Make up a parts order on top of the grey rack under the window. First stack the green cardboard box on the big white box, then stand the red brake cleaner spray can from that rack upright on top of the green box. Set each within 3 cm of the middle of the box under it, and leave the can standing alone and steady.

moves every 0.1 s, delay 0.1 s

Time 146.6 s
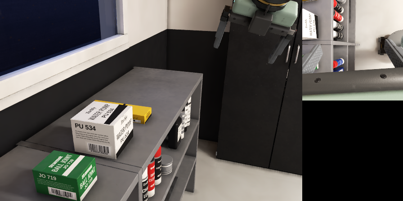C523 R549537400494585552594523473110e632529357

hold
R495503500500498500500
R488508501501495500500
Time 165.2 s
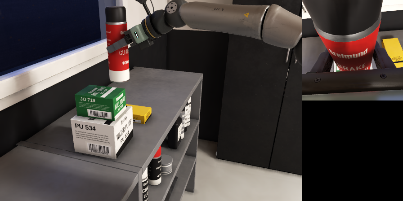C523 R467549469418548532536500593063e587533393

R463509505e463520505
R478513501
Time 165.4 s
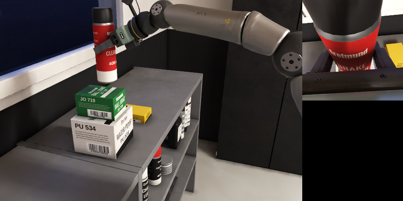C523 R455551470418547532536500593063e573540397

R492514501
R500507501
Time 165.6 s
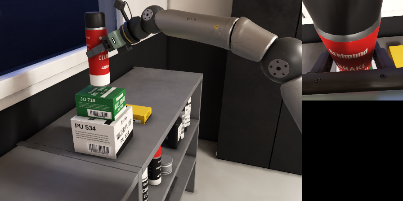C523 R453554471418547532536500593063e572541397

R500502500
hold
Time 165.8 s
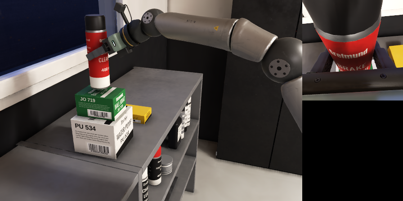C523 R453555471418547532536500593063e572541397

hold
R501504500
R501509500
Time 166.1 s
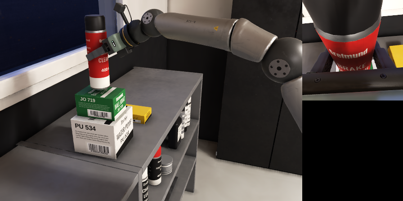C523 R453555471418547532536500593063e572541397

R501510500
R501508500
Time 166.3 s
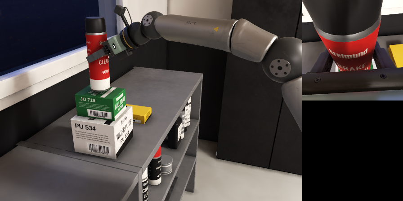C523 R453558471418547532536500593063e572540397

R501504500
hold
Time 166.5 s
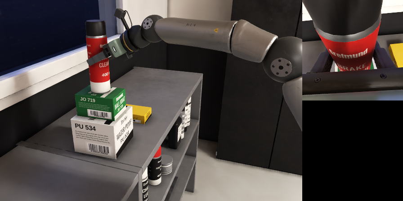C523 R453559471418547532536500593063e573540397

hold
R500502500500500500527
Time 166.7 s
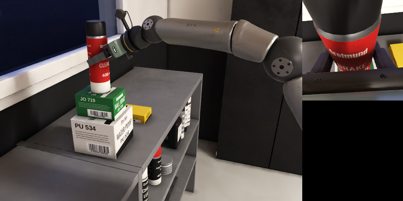C523 R453559471417546532536500593063e573540397

hold
hold
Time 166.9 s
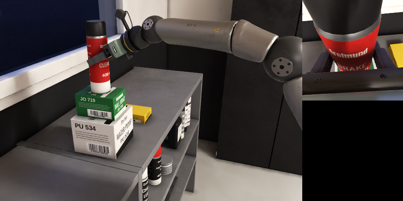C523 R453560471417546532536500593086e573540397

hold
R501499499500500499520
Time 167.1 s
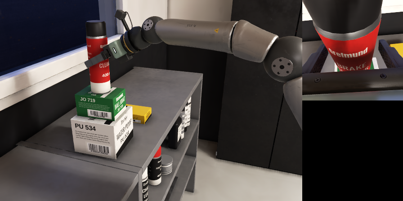C523 R453560471417546532536500593090e573540397

R507496497
R515491494500500500500
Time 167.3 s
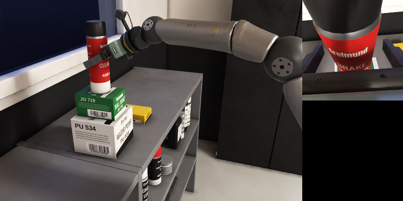C523 R453560471418547532536500593110e573540397

R525486490
R533482487
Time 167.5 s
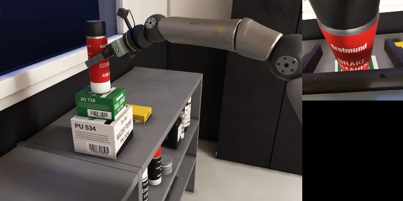C523 R456558469418547532536500593110e576538395

R538478485
R540477485
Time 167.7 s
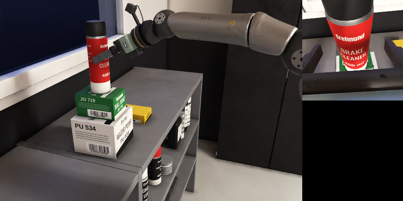C523 R463554467418547532536500593110e583534392

R537479486
R532482488
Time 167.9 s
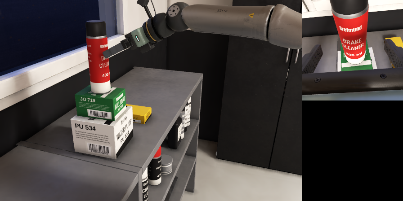C523 R474548462418547532536500593110e595529387

R524487491
R516491494
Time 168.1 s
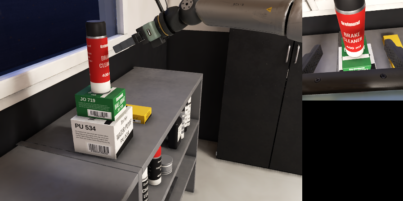C523 R480545460418547532536500593110e598529385

R508496497
R502498499
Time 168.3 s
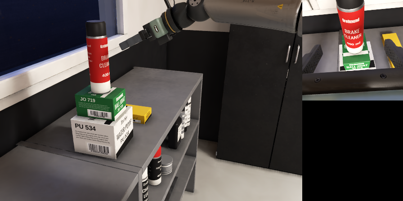C523 R483543459418547532536500593110e602528384

hold
hold
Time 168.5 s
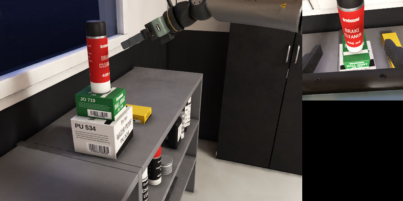C523 R484542459418547532536500593110e602528384

hold
hold
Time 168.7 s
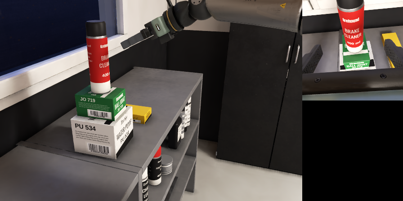C523 R484542459418547532536500593110e602528384

hold
hold
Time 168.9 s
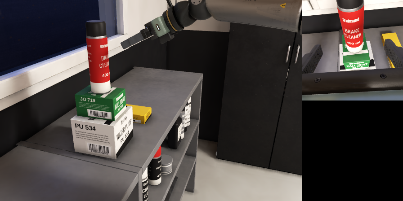C523 R484542459418547532536500593110e602528384

hold
hold
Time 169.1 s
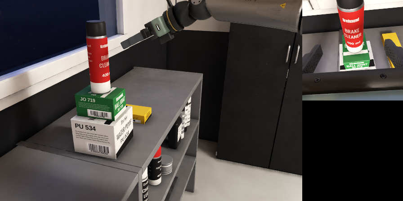C523 R484542459418547532536500593110e602528384

hold
